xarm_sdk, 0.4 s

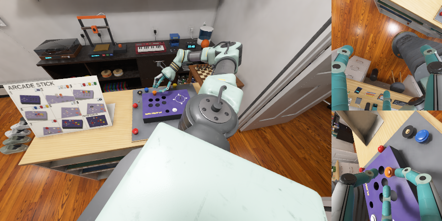R 368 -546 124, 39 64 -66, -35 -56 -75, 40, tips 0 -28 147, 24 14 147, -24 14 146. L 402 206 472, 0 0 -100, 0 -100 0, 142, tips 0 82 147, 71 -41 147, -71 -41 147. Base. Head -62 52. Camera 59 -69 605, 28 -55 -79, -89 -46 0
right.set_servo_cartesian([368.0, -546.4, 124.3, -131.2, 0.3, -31.8])
right.set_gripper_position(239)
right.move_thumb(0.0, -28.3, 146.8)
right.move_index(24.4, 13.7, 146.5)
right.move_middle(-23.9, 13.8, 146.2)
left.set_servo_cartesian([402.4, 206.4, 472.5, -180.0, 0.1, 0.1])
left.set_gripper_position(850)
left.move_thumb(0.0, 82.0, 146.6)
left.move_index(71.1, -41.1, 146.5)
left.move_middle(-71.1, -41.1, 146.5)
base.move(0.0, 0.0, 0.0)
head.move(-62.4, 51.8)

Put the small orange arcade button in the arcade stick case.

right.set_servo_cartesian([374.1, -538.6, 133.5, -149.9, -0.1, -31.8])
right.set_gripper_position(237)
right.move_index(24.3, 13.3, 146.4)
right.move_middle(-24.1, 13.9, 146.1)
left.set_servo_cartesian([402.5, 206.4, 472.4, -180.1, 0.0, 0.1])
head.move(-62.3, 51.8)
